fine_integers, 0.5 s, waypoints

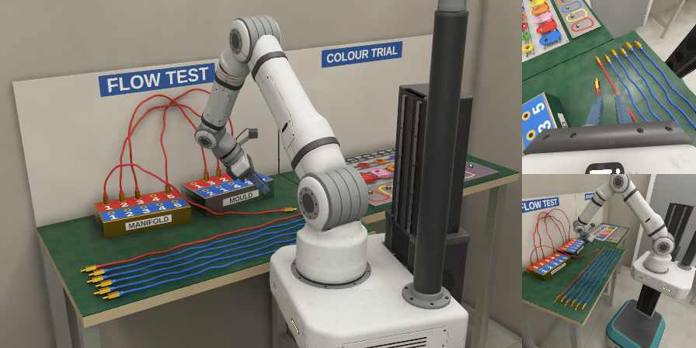R 77 -503 900, -64 6 -76, 13 99 -3, 21. Base. Camera 451 1033 1532, -22 -91 -35, -97 24 -2
7666,-50273,89982,-1685,-24317,-237,2136,0,0,0

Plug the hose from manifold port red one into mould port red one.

4021,-53444,86575,-983,-24126,-434,2137,15,-1,0
